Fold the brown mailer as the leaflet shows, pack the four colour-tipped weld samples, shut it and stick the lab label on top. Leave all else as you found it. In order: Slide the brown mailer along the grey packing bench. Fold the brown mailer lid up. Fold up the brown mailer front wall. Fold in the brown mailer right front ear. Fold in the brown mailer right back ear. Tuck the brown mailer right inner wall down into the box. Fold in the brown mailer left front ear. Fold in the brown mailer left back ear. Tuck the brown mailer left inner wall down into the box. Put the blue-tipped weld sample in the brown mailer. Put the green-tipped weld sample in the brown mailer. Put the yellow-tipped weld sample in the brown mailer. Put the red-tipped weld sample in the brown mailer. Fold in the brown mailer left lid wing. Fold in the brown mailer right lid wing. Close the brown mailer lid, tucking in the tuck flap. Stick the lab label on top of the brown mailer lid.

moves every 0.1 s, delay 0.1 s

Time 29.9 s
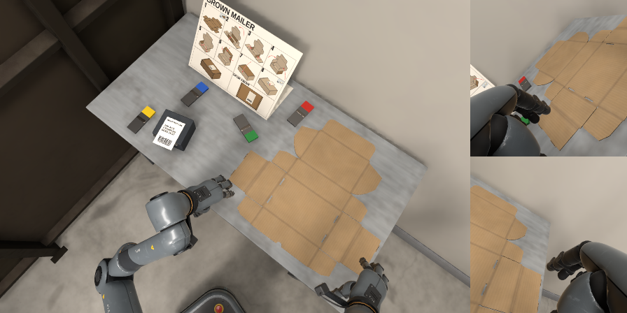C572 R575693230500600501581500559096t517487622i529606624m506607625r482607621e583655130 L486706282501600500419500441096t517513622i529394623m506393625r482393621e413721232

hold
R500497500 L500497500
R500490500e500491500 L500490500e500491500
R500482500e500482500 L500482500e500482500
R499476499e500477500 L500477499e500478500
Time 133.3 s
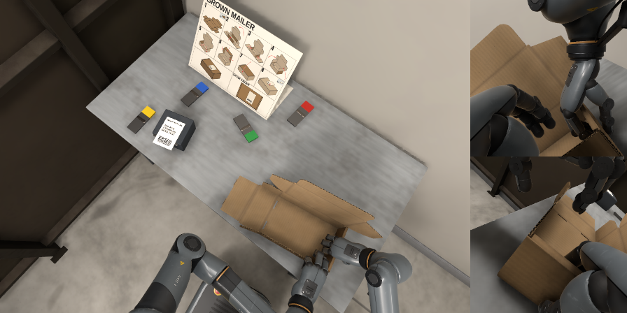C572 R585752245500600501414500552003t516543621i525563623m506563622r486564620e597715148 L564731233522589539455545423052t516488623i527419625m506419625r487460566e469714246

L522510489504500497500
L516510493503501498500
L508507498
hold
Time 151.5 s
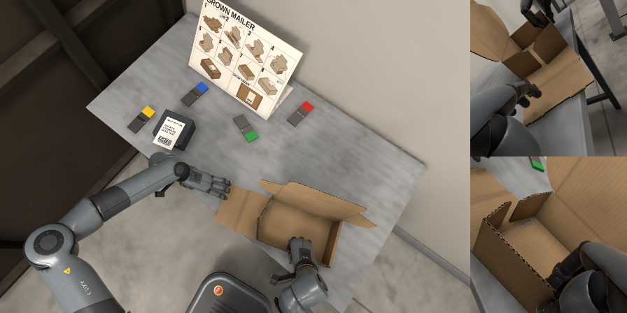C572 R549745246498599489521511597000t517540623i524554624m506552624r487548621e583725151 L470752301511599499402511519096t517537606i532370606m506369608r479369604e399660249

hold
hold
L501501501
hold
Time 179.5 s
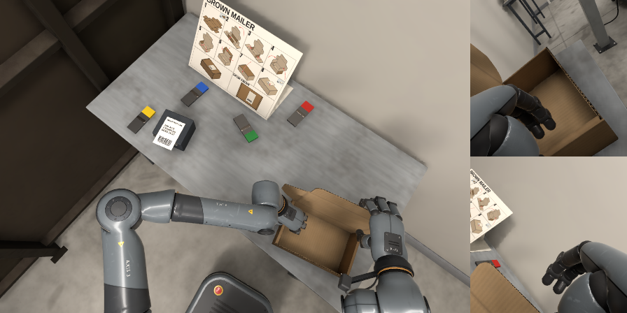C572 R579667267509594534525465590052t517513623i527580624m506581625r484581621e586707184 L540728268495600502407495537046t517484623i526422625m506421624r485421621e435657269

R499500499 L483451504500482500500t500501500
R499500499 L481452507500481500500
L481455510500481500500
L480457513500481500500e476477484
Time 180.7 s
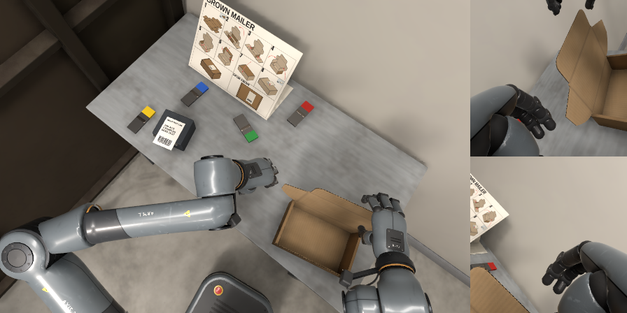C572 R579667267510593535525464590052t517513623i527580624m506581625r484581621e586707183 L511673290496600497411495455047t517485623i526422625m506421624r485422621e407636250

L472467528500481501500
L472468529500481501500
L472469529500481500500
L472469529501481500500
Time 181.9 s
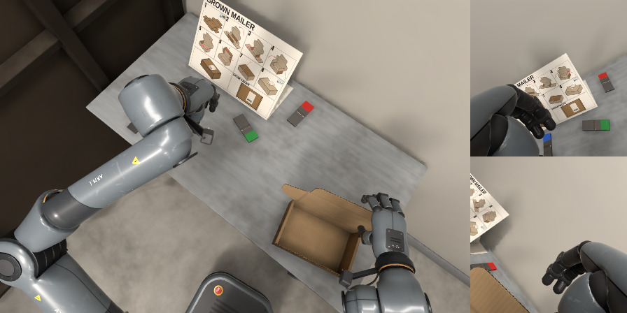C572 R579667267510593535525464590052t517513623i527580624m506581625r484581621e586707183 L483642319498600495458494409047t517485623i526422625m506421624r485422621e408631250

L500500499
hold
B500500505
B500500514
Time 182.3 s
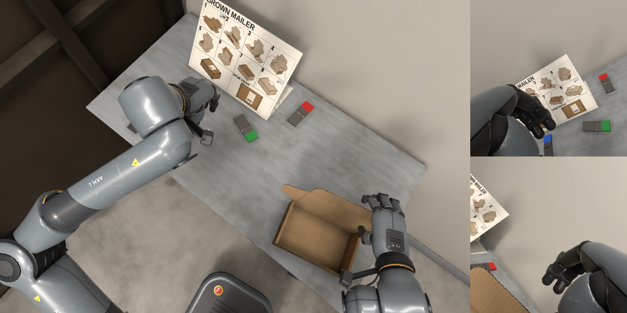C572 R579667267510593535524464590052t517513623i527580624m506581625r484581621e586707183 L483642319498600495458495409047t517485623i526422625m506421624r485422621e408632249

B500500526
R498499500 L498500500 B500500536
R497499501 L497500500 B500500545
L497500500 B500500553
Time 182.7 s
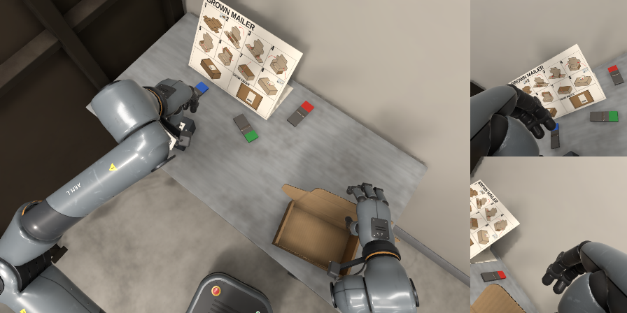C572 R567667275506593536515464592052t517513623i527580624m506581625r484581621e582707193 L466642318498600495467495406047t517485623i526422625m506421624r485422621e399632241

R499500500 B500500560
B500500566
B500500572
B500500577
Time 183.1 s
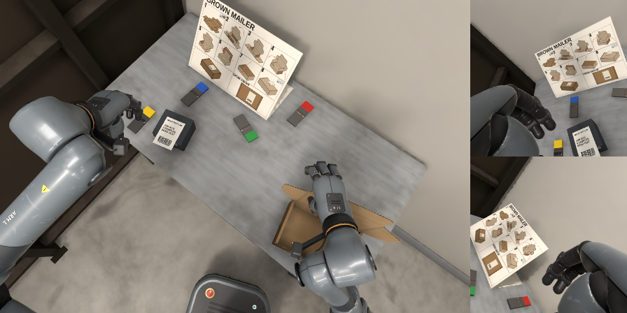C572 R541667288499593536497464593052t517513623i527580624m506581625r484581621e572707211 L434642311499600495486495401047t517485623i526422625m506421624r485422621e383632222

L499500499 B500500580
B500500581
R499500499 L500499499 B500500582
L500499499 B500500581
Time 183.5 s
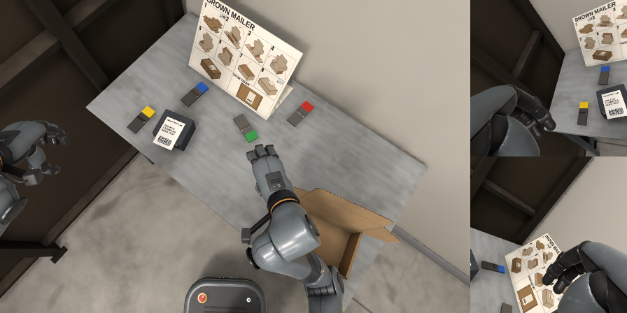C572 R506667297491593535475464590052t517513623i527580624m506581625r484581621e556707229 L397642293501600495510495401047t517485623i526422625m506421624r485422621e369632195

B501500579
R501499500 B501500575
B500500569
B500500563
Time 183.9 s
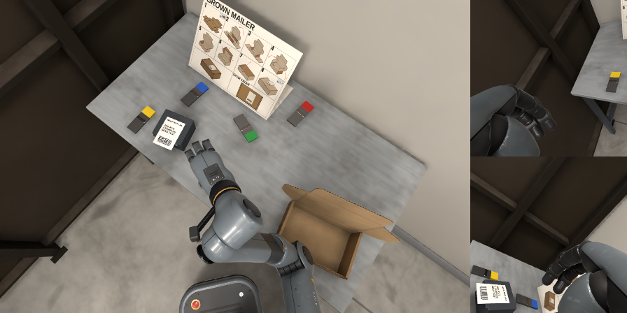C572 R473667298483593532456464582052t517513623i527580624m506581625r484581621e536707243 L367642269502600495532495405047t517485623i526422625m506421624r485422621e362632167

L502499500 B500500556
B500500548
B500500539
L501500501 B500500529
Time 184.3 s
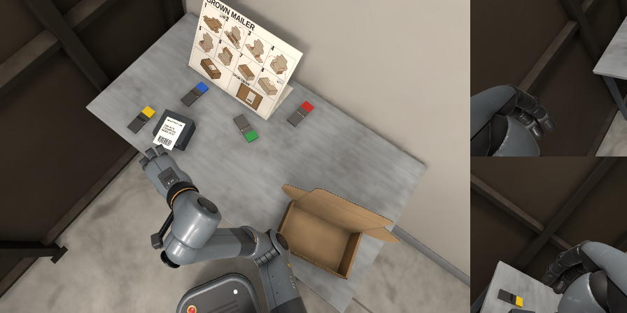C572 R452667294478593529444464574052t517513623i527580624m506581625r484581621e522707249 L351642250503600496546495411047t517485623i526422625m506421624r485422621e361632148

R502500501 B500500520
L502500501 B500500509
R502500501 L502499502 B501500499
B503500489
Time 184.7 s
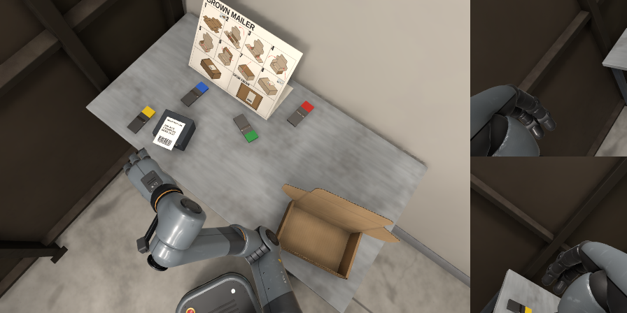C572 R447667293477593528441464572052t517513623i527580624m506581625r484581621e519707250 L348642245503600496549495413047t517485623i526422625m506421624r485422621e362632144

R501501501 B505500479
L500501501 B508500470
R502500501 L501501502 B510499462
R502500501 B512499455
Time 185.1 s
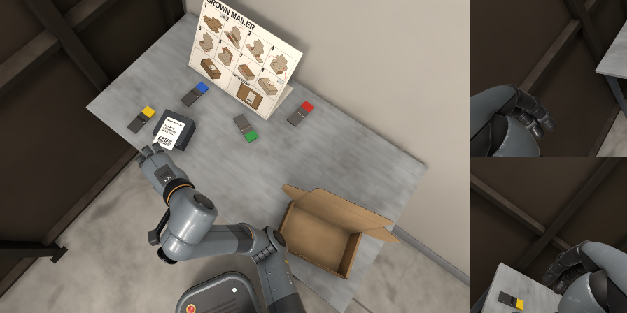C572 R457667298480593530447464577052t517513623i527580624m506581625r484581621e526707250 L355642259502600496542495409047t517485623i526422625m506421624r485422621e360632157

B514499448
L501499501 B516499442
R501500501 B517499435
R501500501500501500500 B519499430
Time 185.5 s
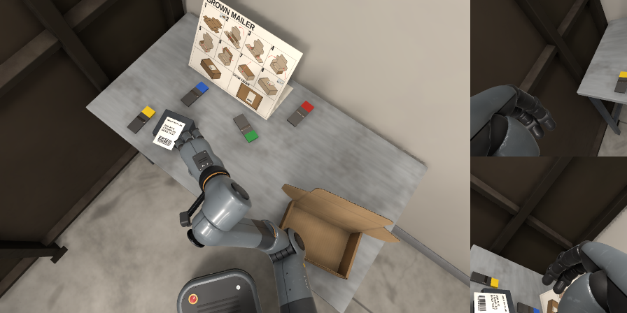C572 R481667308485593533461464585052t517513623i527580624m506581625r484581621e540707248 L374642288502600495525495403047t517485623i526422625m506421624r485422621e361632186

L502500500 B520498426
B521498423
L502500500 B521498420
R501500499 B522498420
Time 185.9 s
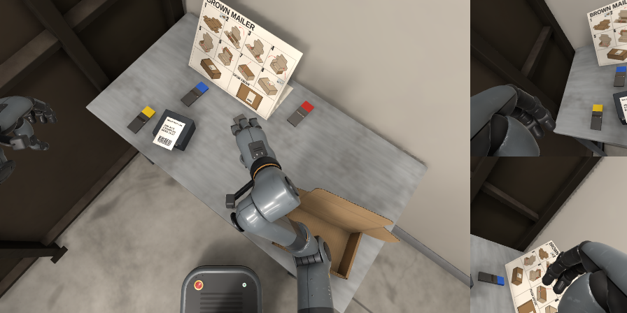C572 R516667314494593536483464592052t517513623i527580624m506581625r484581621e559707242 L406642319500600495502495400047t517485623i526422625m506421624r485422621e370632223

B522498419
B522498420
B521498421
B520498424
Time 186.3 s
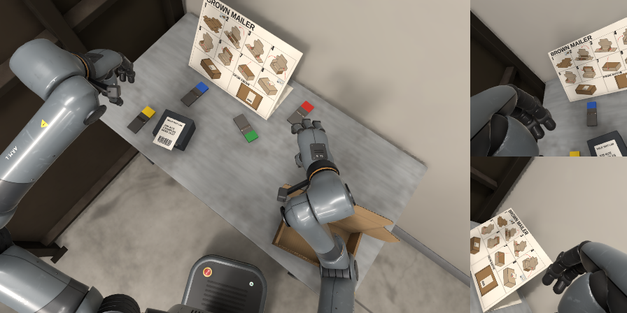C572 R552667311503593536506464593052t517513623i527580624m506581625r484581621e576707231 L447642343499600495478495403047t517485623i526422625m506421624r485422621e388632259

L500499499 B519498428
B518498433
B517498438
B515499445
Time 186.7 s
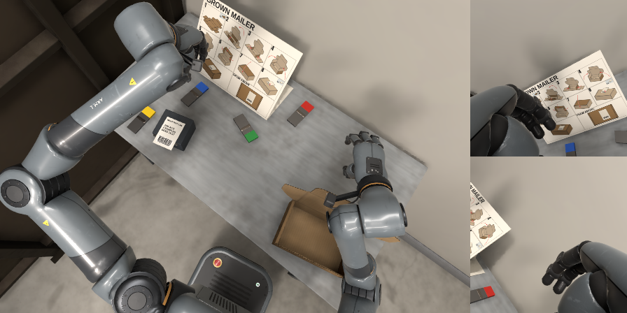C572 R581667302510593535525464590052t517513623i527580624m506581625r484581621e588707218 L485642355498600495458495409047t517485623i526422625m506421624r485422621e410632285

B513499452
L498499499 B511499459
B509499466
R499499500 B506499475
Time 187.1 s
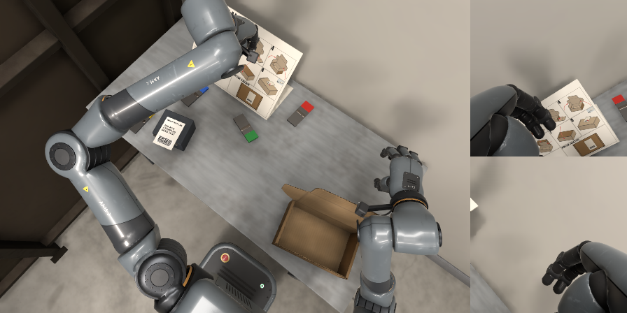C572 R598667293514593533536464586052t517513623i527580624m506581625r484581621e594707210 L509642358497600496447495415047t517485623i526422625m506421624r485422621e426632298

L498500500 B504499483
R497499501500499500500 L497500500
hold
L498499499
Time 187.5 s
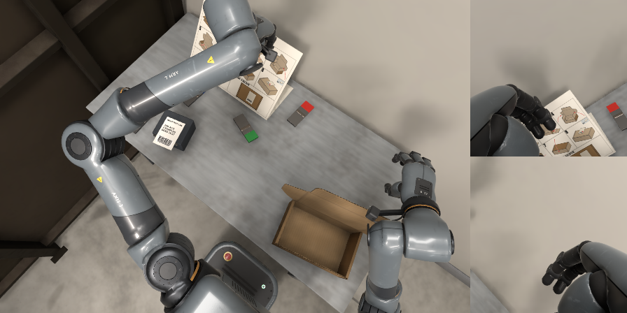C572 R601667292515593533538464585052t517513623i527580624m506581625r484581621e595707208 L514642359497600496444495417047t517485623i526422625m506421624r485422621e430632301

R500500499
hold
hold
hold
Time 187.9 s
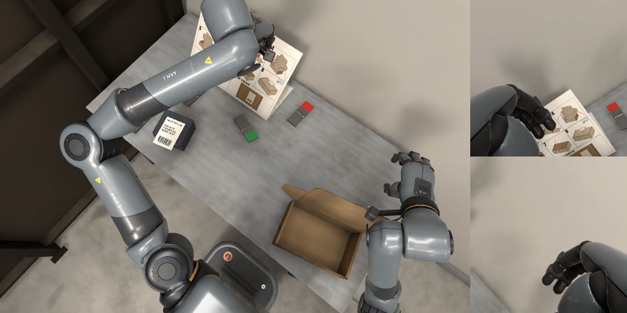C572 R601667292515593533538464585052t517513623i527580624m506581625r484581621e595707208 L514642358497600496444495417047t517485623i526422625m506421624r485422621e429632301

hold
B500500500
Lt500503501i500497501m500504499
Lt500511501i501488501m500516490r501510498
Lt500520500i502480500m500530473r502530481
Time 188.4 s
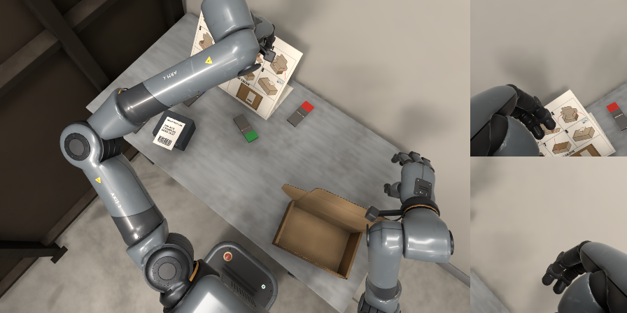C572 R601667291515593533538464585052t517513623i527580624m506581625r484581621e595707208 L514642358497600496444495417050t517489624i527417626m506428621r485424620e430632301

Lt500523498i502479498m500527462r502535460
Lt500517498i501485498m500516464r501525456
Lt500509498r500508469
Lr500501485
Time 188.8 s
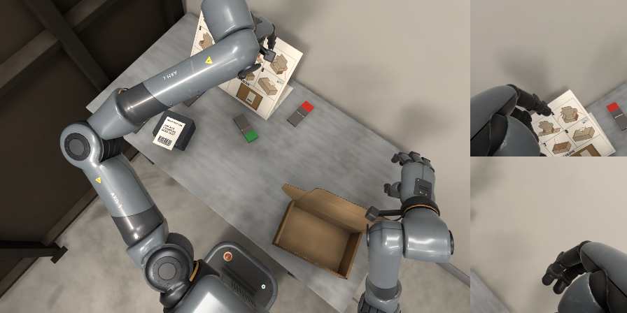C572 R601667291515593533538464585052t517513623i527580624m506581625r484581621e595707208 L514642358497600496444495417070t517512622i529395624m506456578r487460573e430632301

Lm500500497r500500493
Lr500500497
L499500501500499500500t500498501i499507502m500500499
L493501507500493500500t500492502i499509502
